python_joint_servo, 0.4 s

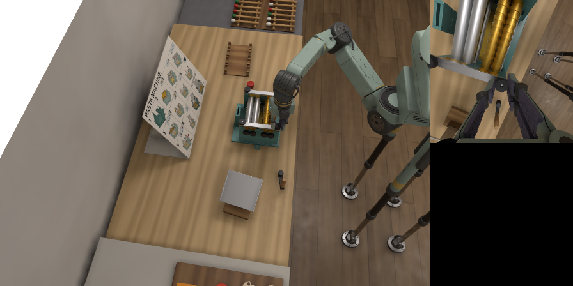R joints 50 114 -72 110 -61 98 136, 635 83 145, 0 0 -100, -94 -33 0, 23. Torso joints 549. Base. Camera 704 968 1387, 11 -52 -85, -99 -17 -2
arm.servo_j([0.873, 1.996, -1.250, 1.911, -1.062, 1.706, 2.379])
arm.gripper.move(0.023)
torso.move(0.549)
base.move(0.000, 0.000, 0.000)

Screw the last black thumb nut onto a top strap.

arm.servo_j([0.891, 2.047, -1.284, 1.911, -1.026, 1.657, 2.885])
arm.gripper.move(0.038)
